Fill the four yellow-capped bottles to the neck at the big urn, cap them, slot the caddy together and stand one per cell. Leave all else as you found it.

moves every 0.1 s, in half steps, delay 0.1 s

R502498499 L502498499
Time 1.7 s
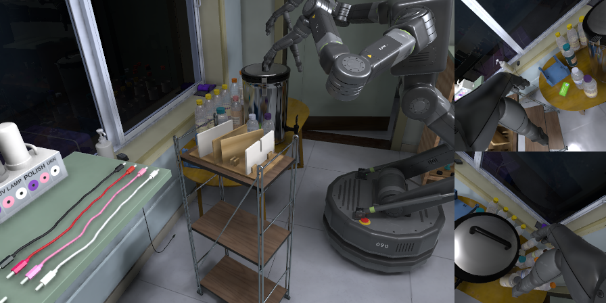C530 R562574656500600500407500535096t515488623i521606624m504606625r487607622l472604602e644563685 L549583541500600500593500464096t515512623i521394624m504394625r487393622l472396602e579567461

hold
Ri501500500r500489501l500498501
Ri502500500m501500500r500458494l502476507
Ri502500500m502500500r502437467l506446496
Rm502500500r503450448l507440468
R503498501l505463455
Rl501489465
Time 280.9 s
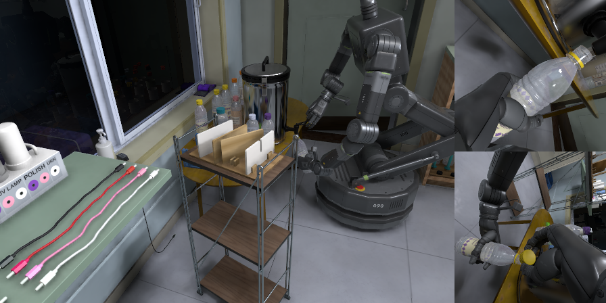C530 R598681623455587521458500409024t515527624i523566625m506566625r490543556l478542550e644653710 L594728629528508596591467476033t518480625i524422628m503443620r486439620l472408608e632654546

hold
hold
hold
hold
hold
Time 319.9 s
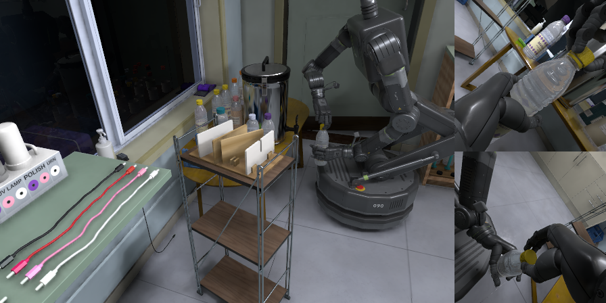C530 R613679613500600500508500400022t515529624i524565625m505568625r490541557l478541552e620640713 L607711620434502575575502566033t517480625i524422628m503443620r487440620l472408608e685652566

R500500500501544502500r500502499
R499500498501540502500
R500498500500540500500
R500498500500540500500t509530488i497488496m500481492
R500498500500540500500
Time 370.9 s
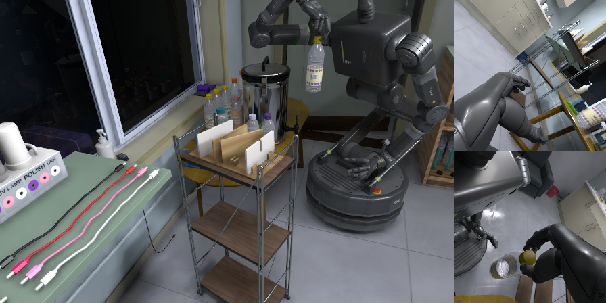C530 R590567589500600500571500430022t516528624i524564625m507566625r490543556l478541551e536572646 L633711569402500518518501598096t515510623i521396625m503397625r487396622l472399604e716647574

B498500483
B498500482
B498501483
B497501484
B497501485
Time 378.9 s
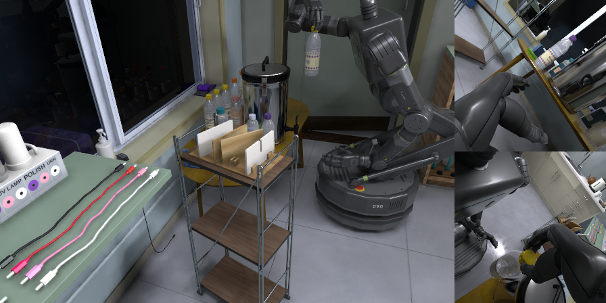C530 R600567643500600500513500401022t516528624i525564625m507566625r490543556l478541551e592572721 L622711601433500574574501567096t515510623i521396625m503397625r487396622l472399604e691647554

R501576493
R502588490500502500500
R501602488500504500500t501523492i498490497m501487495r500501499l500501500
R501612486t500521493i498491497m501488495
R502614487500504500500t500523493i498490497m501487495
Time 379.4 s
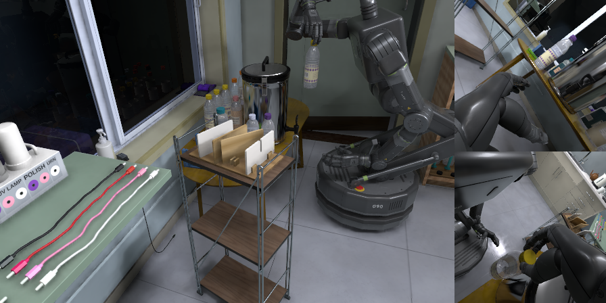C530 R600585641500600501511501401022t518528624i525564625m505566625r490543556l478542551e594585724 L622711601433500574574501567096t515510623i521396625m503397625r487396622l472399604e691647554

R502614487t500521493i498490497m500488495
R502614487498504501500t500525491i498489496m500486494
R501616486498504501500t501528489i497487496m500485493
R502616487t501531487i497486495m500483492
R502614487500504500500
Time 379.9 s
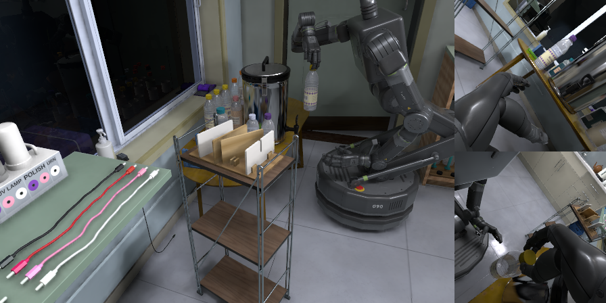C530 R600614638500600500508500400022t517528624i524564625m505566625r490543555l478542551e601605728 L622711601433500574574501567096t515510623i521396625m503397625r487396622l472399604e691647554

R502612487
R503610485500506500500t501530488
R506604481501510502500
R508594477499518503500
R513582473498524501500
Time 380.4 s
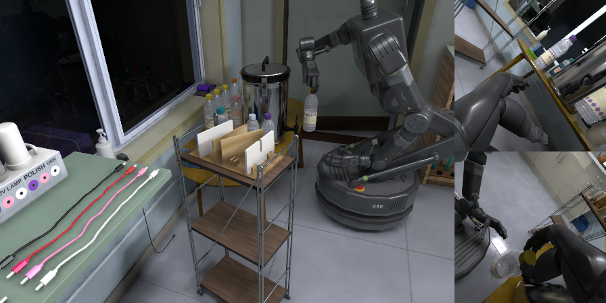C530 R601642634500600500503500400022t516528624i524564625m505566625r490543555l478542551e612620729 L622711601433500574574501567096t515510623i521396625m503397625r487396622l472399604e691647554

R518572470498530501500
R520562465500534500500
R523556463501538502500
R522552461501540502500
R525552462498542501500
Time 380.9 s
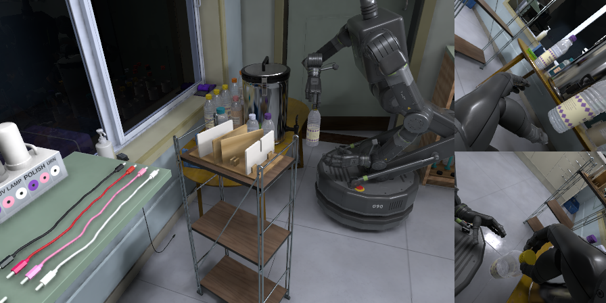C530 R605659627500600500479500402022t516528624i524564625m505566625r490543555l478542551e621634724 L622711601433500574574501567096t515510623i521396625m503397625r487396622l472399604e691647554

R522552461498542501500
R523554463501542502500
R522550464501538502500
R521546466501534502500
R516538471500530500500t500530488
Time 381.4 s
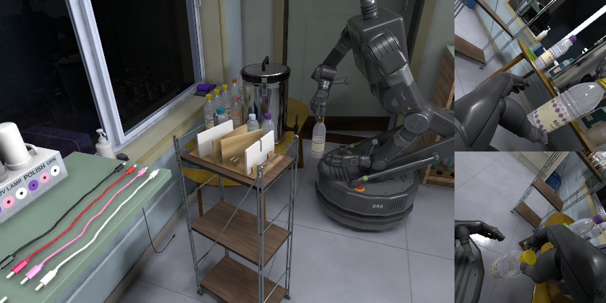C530 R610672617500600500447500415022t516528624i524564625m505566625r490543555l478542551e633648712 L622711601433500574574501567096t515510623i521396625m503397625r487396622l472399604e691647554

R513530477500524500500
R507518487500514500500
hold
hold
hold
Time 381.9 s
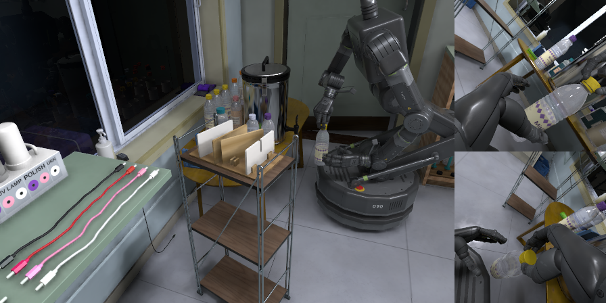C530 R613679612500600500433500426022t515528624i524564625m505566625r490543555l478542551e641653705 L622711601433499574574501567096t515510623i521396625m503397625r487396622l472399604e691647554

hold
hold
hold
hold
R499500503 L483498520t500491501i500507500m501506500r500505500l500505502
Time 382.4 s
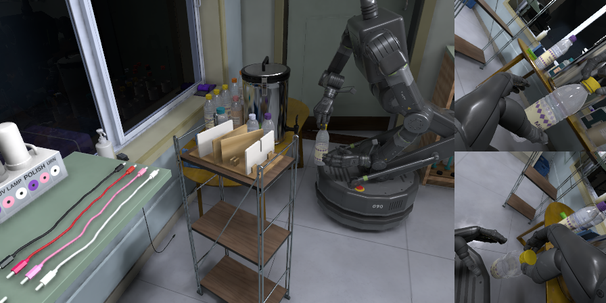C530 R613679613500600500433500425022t515528624i524564625m505566625r490543555l478542551e641653706 L622711601433500574574501567096t515510623i521396625m503397625r487396622l472399604e691647554

L468498542499500498500i500513500m501512500r500510500l500509504
L450496563i500511500m500512500r500511500l500505502
R500498500 L443498567t500495500i500505500m500506500r500504500l500502501
L445498563t500497500m500501500r500504500
L453498552t500494500i500504500m500501500
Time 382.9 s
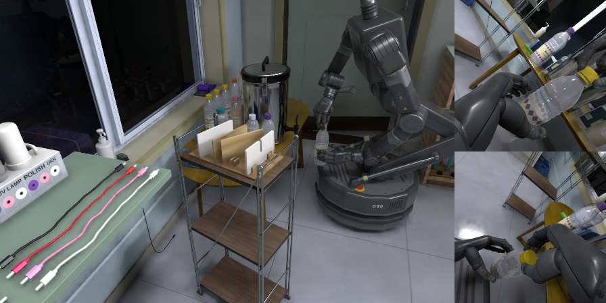C530 R613679613500600500433500425022t515528624i524564625m505566625r490543555l478542551e641653706 L615711610433500574574500567078t515501624i521409625m504408625r487407622l473409609e688650560

L467498536t500498500i500501500r500501500
L480498522t500495500i500502500m500502500r500501500
Lt501500500i500498500m500501500
hold
L500500500t500501500
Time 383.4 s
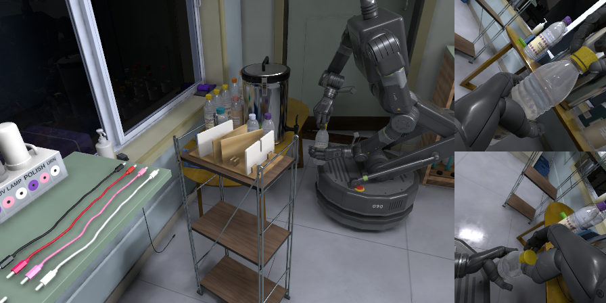C530 R613679613500600500433500425022t515528624i524564625m505566625r490543555l478542551e641653706 L606711620433500574574500567070t515495624i521411625m504410625r487409622l473408608e684652566

hold
hold
Lt502485500i500508500m500506500r500508500
Lt502484501i502504501m499504502r497507501
Lt502484500i503504501m499508499r497508500
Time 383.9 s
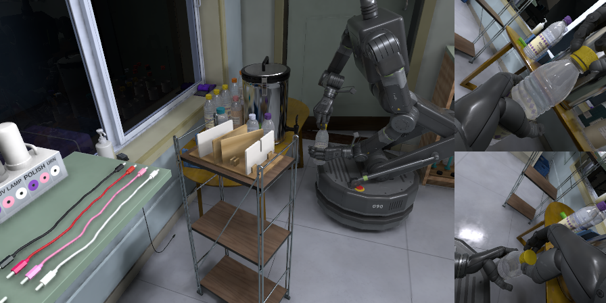C530 R613679613500600500433500425022t515528624i524564625m505566625r490543555l478542551e641653706 L606711620433500574574500567067t516493625i521412625m504412625r487411622l473408608e684652566

Lt502485499i502504501m499508499r498508499
Lt501485499m500508499r499508499
L499498498502502499500t501485499i500505501m500508499r500507499
Lt501485498i500504501m500508498r500506500
Lt501485498m500508498r500506500
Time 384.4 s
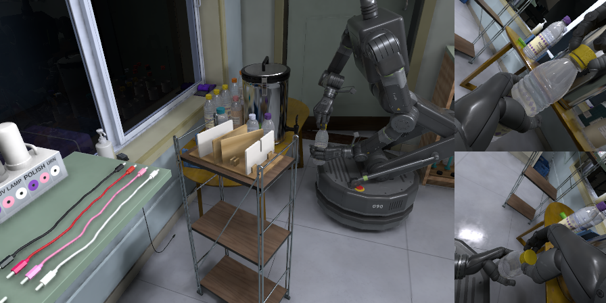C530 R613679613500600500434500425022t514529624i524564625m505567625r490543555l478542551e641653706 L606711620433501574574501567044t517479625i523418627m503423625r485423621l472406607e684652566

Lt501485498i500505500m501507498r500505500
hold
hold
hold
Lm500504501r502503501
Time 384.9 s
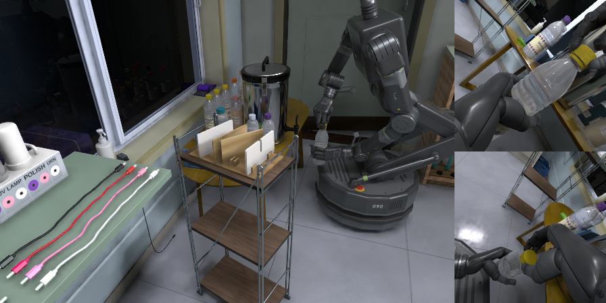C530 R613679613500600500434500425022t514529624i524564625m505567625r490543555l478542551e641653706 L606711620434500575575501566035t517477625i524420627m504433622r486430621l472406607e684652566

Lm500506499r501506499
L499500498m500506498r500506499
Lm500507497r500507498
Lm500507497r499507498
Lm500507496
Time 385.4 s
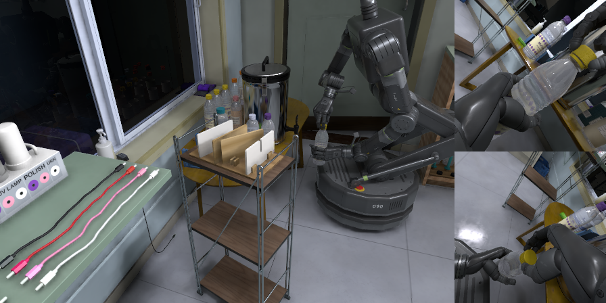C530 R613679613500600500434500425022t514529624i524564625m505567625r490543555l478542551e641653706 L606711620434500575575501566032t517477625i524421627m504439621r486434621l472406607e684652566

Lt501489498i500502500m500507496r500507498
R501500502500500500500
Rt504529488m500481491
Li500503500
hold
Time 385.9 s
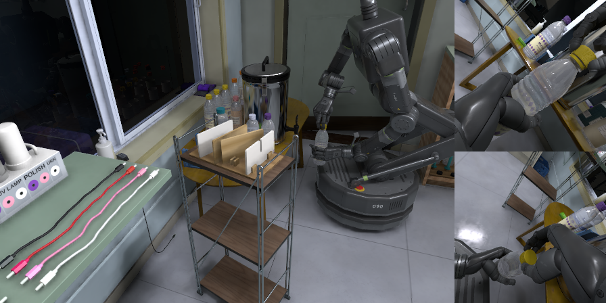C530 R613679613500600500433500425022t514529624i524564625m505567625r490543555l478542551e641653706 L606711620434500575575501566032t517477625i524422627m503441620r486437620l472407608e684652566

Li500503500
Li500503500
R501498502500494500500e488494507 L500498500502508499500i500503500r500504499
R501498502500484500500 L503498501502522499500
R500498500500470500500 L504498503502534499500
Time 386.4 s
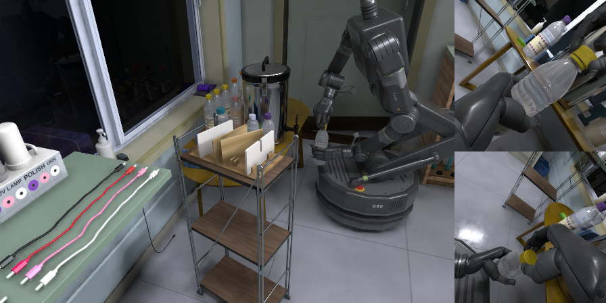C530 R613679613500600500434500425022t515529624i524564625m505566625r490543555l478542551e640653706 L607711620435500576576501565031t516478625i524423627m503441620r486437620l472407608e684652565

R500498500500458500500 L504500503501540497500
R500498500500446500500t498529489i498484495m500483493 L505500504501542497500
R500498500500436500500 L506500503501542497500
R500498500500422500500t492529489i497482494 L507498501502542499500
R501498502502408499500t489528489 L506498499502544499500i500503500
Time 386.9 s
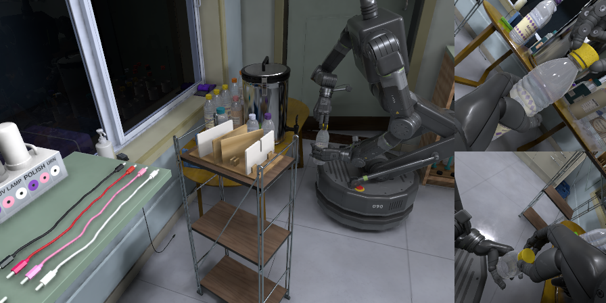C530 R613679613499600500460500408021t524529623i524567625m505563624r490543555l478542551e629646712 L609711622457501590590501543030t517478625i524424627m503443619r486437620l471407608e678653551

R502498504501398497500t486527489i497480493m501487494 L506498499502544499500m500504498r500504499
R502498504501392497500t484527489 L506498499502544499500i500503500
R501498502499392498500 L506498499502544499500t500493499m501504497
R500498500499392498500t496529488i499484495m500482492 L508498498502544499500t499493499i500503500r500503499
R500498500500394500500t504529489i499487496m500480491 L508498498502544499500
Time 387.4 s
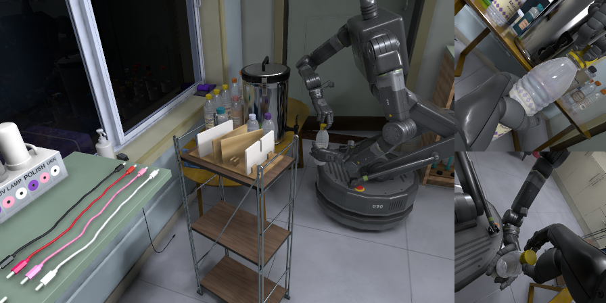C530 R613679613499600500537501407022t512528624i523564625m506567626r490543555l478542551e607630710 L612711623489501599599501511027t518476625i524426627m503444618r486440619l471406608e665653539

R500498500500392500500t508530489i498490497 L510498497502542499500
R500496500502398499500 L508498498500542500500
R501496502502410499500t509531488 L508498498499540498500
R503496501500436500500 L507498496499540498500
R503498501500466500500 L507498496499540498500
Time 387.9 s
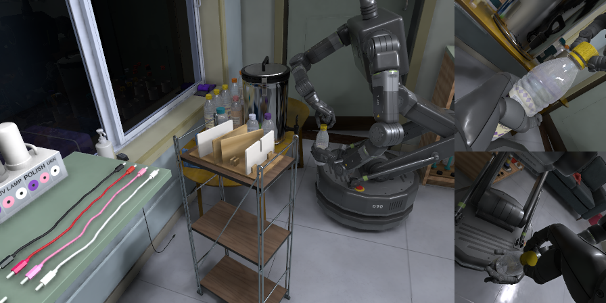C530 R613679613500600500595500468022t509528624i524561625m508567625r490543555l478542551e595623691 L615711622524500597597501476027t517477624i524426627m504445618r486441619l471407608e649651533

L505498497500534500500i500503500r500503499
Rt507532488i498489496 Lr500504499
Li500503500
hold
Lr501504499
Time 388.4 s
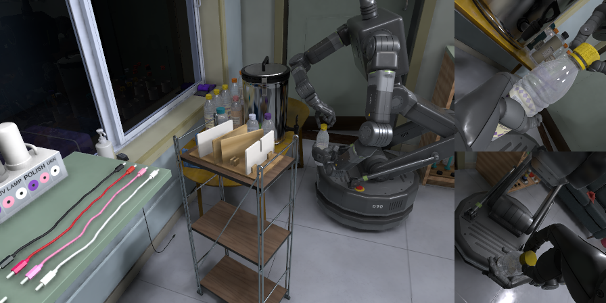C530 R613679613500600500599500489022t512527624i524562625m508566625r490543555l478542551e594622687 L617711621546500589589501454027t517478624i524427627m504445618r485442619l471407608e640650532

Rt505525491i498492497m498486494
Rt502509498i499497499m499495498
R503498501498508501500t500499500i500501500m501500500 L498498501499498498500
R503498501498534501500t500499500i500501500m501501500 L496498502499486498500
R501498502500566500500t500499500i500502500m501502500 L495498503499472498500
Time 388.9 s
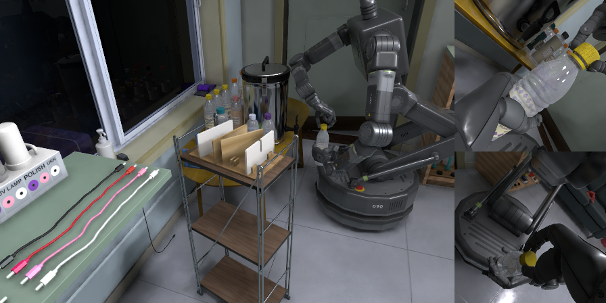C530 R613679613500600500599500488025t512525624i524562625m507566625r490543555l478542551e594622687 L617711621546500589589500454027t517478624i524428627m504445618r486442619l471407608e640650532

R501498502500596500500t501500500i500503500m500503500 L496498505502462499500
R501498502501612502500t502497499i500507500m500506500r500499501l500499501 L496498505502460499500
R501498502498620501500t503497499i500507500m499505500r500499502l501497503 L495498503500460500500
R501498502498624501500t502498500m499502500r500498506l501497504 L495498503500460500500
R501498502498622501500t502500501i500502501m499500500r500499504l501499505 L494498501500460500500r501504499
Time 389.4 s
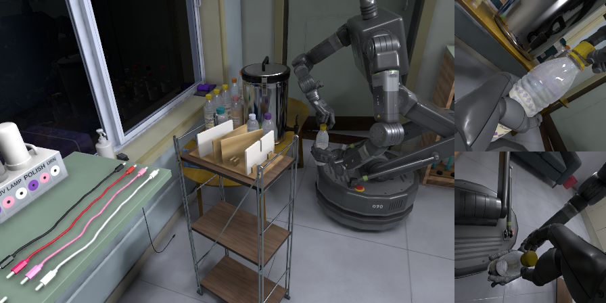C530 R613679613500600501563501423035t513521624i524569625m508572625r490542557l478541552e603628706 L614711622519500598598500481027t517478624i524427627m504445618r486443619l471407608e652652533

R502498499498622501500r500499506l500500504 L494498501500460500500r501505498
R502498499498622501500i499501500r500499505l500500502 L494498501500460500500
R500498500500624500500m499499500r500498503l500500502 L496498500500460500500
R500498500501626502500r500500502 L495498498500458500500
R498498501501622502500l500500502 L495498498500460500500
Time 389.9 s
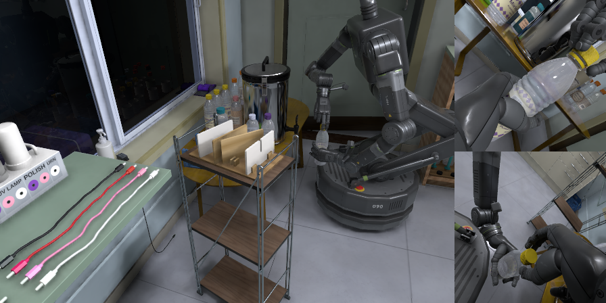C530 R613679613501600500467500406037t515521625i523572625m507573625r490540565l478539557e626644713 L611711622486500599599500514027t517478625i524427627m504445618r486443619l471407608e668653541

R500498500501610502500 L495498498500460500500
R499498503501592502500 L495500498500460500500
R501500502501558502500l501500501e547522448 L494500497502460499500
R501500502 L492498498500460500500
L492498498500460500500
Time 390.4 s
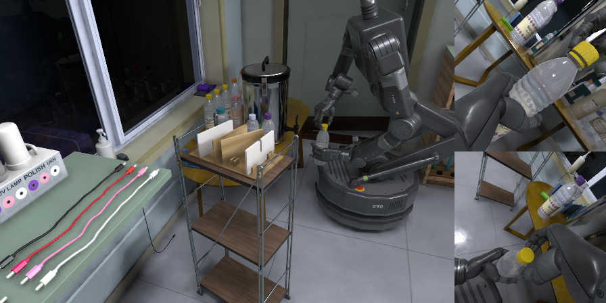C530 R613678613500600499408500460036t515521625i523572625m506572625r490541566l478539559e649657697 L608711621454500589589500546027t517478625i524427627m504445618r486443619l471407608e679653554

L495498498500462500500
L496500497500474500500
hold
hold
hold
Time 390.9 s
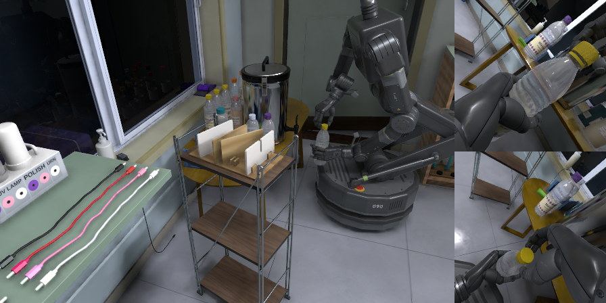C530 R613678613500600499408499462036t515521625i523572625m506572625r490541566l479539560e649657696 L606711620434500575575500566027t517478625i524427627m504445618r486443619l471407608e684652566

L501500502497500499500
L503500501495500498500
L502500499494500497500
L502500499495500498500
hold
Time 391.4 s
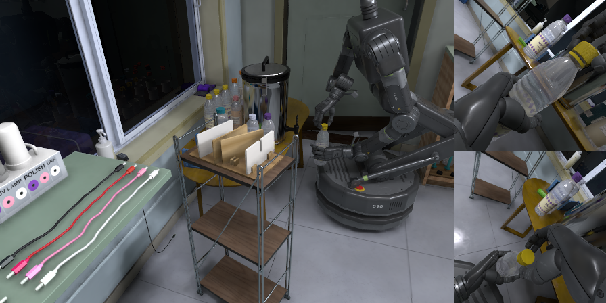C530 R613678613500600500408500462036t515521625i523572625m506572625r490541566l479539560e648657696 L607711620433503575575501567027t517478625i524427627m504445618r486443619l471407608e685652566

hold
hold
Rt500507500i500496500m500495500
Rt500511500i500490500m500489500
Rt500506500i500490500m500493500
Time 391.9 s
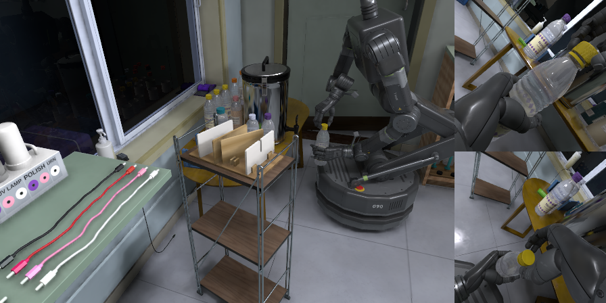C530 R613678613500600500408500462034t515523625i523571625m506571625r490541566l479539560e648657696 L607711620433504575575502567027t517478625i524427627m504445618r486443619l471407608e685652565

Rt500499499i500499500m500498500
Rt501510497i500500499m500498498l500500499
Rt502518495i499497498m500495497r500500497l500500497
Rt502522494i499492498m500492497
Rt502519495m500491497r500500497l501500497
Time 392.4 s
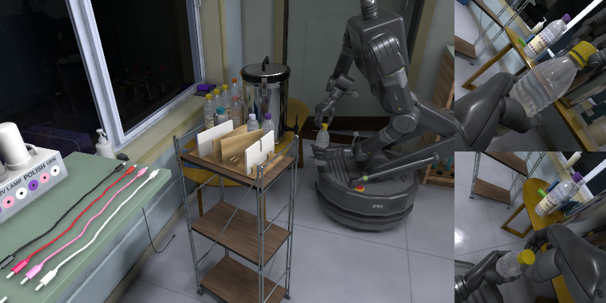C530 R613678613500600500408500462025t515527624i524568625m506566625r490541565l479539559e648657696 L607711620433504575575502567027t518478624i524427627m504445618r486443619l471408608e685652566

R500498500500484500500i499491498r500500497l501501498 L503498501499508498500
R499498498502452499500l501501498 L504498503500522500500
R497500499502418499500r500500497l500500498e427462568 L505498504500536500500
R498500501500394500500 L503500505498540501500
R499498503500382500500r500500497l500500498 L505498504498540501500
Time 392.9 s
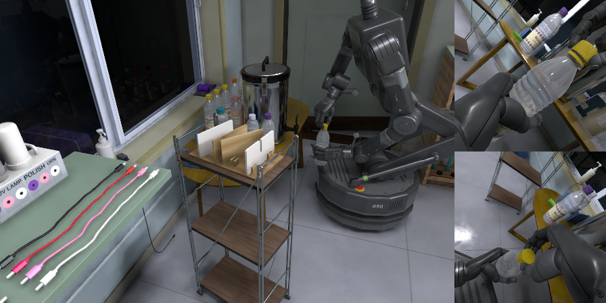C530 R613679612500600501422500438023t516528624i524567625m506566625r490540560l479540555e642654702 L608711620443504582582501557027t518478624i524427627m504445618r486443619l471408608e683652559

R501498502499378498500 L506498503498540501500
R500498500499376498500 L508498502500540500500
R500498500499376498500t500518495r499501498l500501498 L505498502500540500500
R498498501499378498500 L505498502499540498500
R498498501501378497500 L507498501499542498500
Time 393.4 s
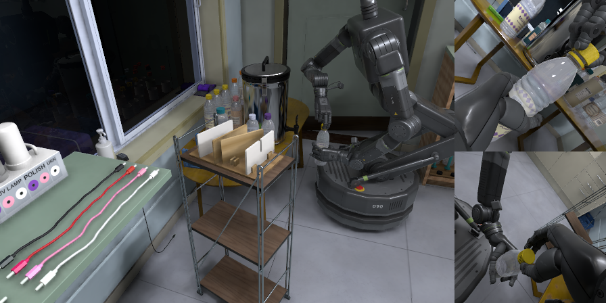C530 R613678613499600501511501401023t516528624i524567625m506566625r490541557l479540552e614635713 L610711622473503596596502527027t517478624i524427627m504445618r486443619l471408608e673652545

R500498500501376497500r500502499l500501499 L507498501500542500500
R503498501501374497500 L507498501500542500500
R503498501499382498500 L506498499500540500500
R503496501499396498500 L508498498500540500500
R503496501500424500500 L508498498500540500500
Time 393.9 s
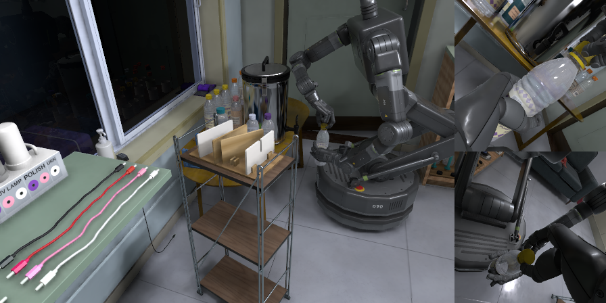C530 R613678613499600500586501448023t516528624i524567625m506566625r490543556l478542551e596622696 L613711622504504600600502496027t517478624i524428627m504445618r486443619l471407608e659652535

R503498501500462500500 L508498498500540500500
R501498502500488500500 L506498499500540500500
L505498497500540500500
L505498497500534500500
hold
